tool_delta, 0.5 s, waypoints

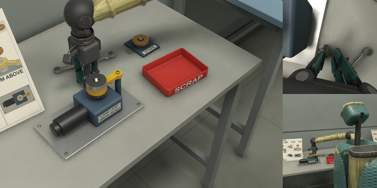R -146 797 846, 0 100 0, -69 0 73, 21. Camera 818, 2 71 70, 100 -2 0

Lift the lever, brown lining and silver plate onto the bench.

R500500492500500499507
